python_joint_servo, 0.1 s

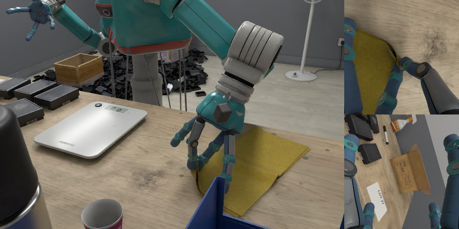R joints 10 10 -5 133 72 -71 34, 374 -70 1072, 32 94 -10, 88 -26 39, 126, tips 0 -73 123, 72 0 123, 0 72 123, -72 0 123. L joints -34 37 73 98 -109 94 -40, 93 730 939, 50 8 -86, 85 16 51, 0, tips 0 7 126, 76 0 122, 0 -6 128, -76 0 122. Torso joints 478. Camera 270 1145 1263, -28 -85 -46, -95 32 -3
right.servo_j([0.168, 0.168, -0.084, 2.313, 1.262, -1.247, 0.592])
right.gripper.move(0.126)
right.move_thumb(0.000, -0.073, 0.123)
right.move_index(0.072, 0.000, 0.123)
right.move_middle(0.000, 0.072, 0.123)
right.move_ring(-0.072, 0.000, 0.123)
left.servo_j([-0.599, 0.646, 1.275, 1.713, -1.894, 1.641, -0.693])
left.gripper.move(0.000)
left.move_thumb(0.000, 0.007, 0.126)
left.move_index(0.076, 0.000, 0.122)
left.move_middle(0.000, -0.006, 0.128)
left.move_ring(-0.076, 0.000, 0.122)
torso.move(0.478)

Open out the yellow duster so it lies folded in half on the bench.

left.servo_j([-0.586, 0.664, 1.240, 1.684, -1.868, 1.643, -0.772])
left.move_thumb(0.000, -0.008, 0.117)
left.move_index(0.075, 0.000, 0.122)
left.move_middle(0.000, 0.018, 0.116)
left.move_ring(-0.075, 0.000, 0.122)
